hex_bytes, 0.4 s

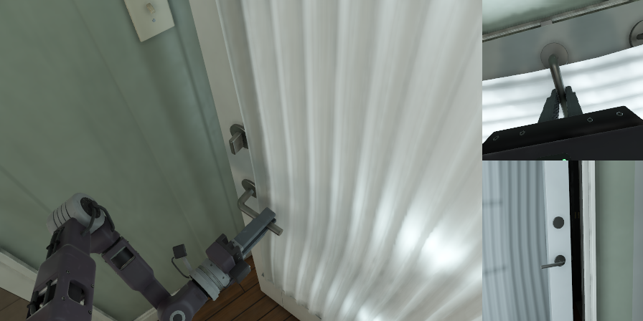R -28 703 357, 69 0 72, 0 -100 0, 16. Camera 1572, -10 81 58, 99 12 0

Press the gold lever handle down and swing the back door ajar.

7FE7FD7BD8048097FF626
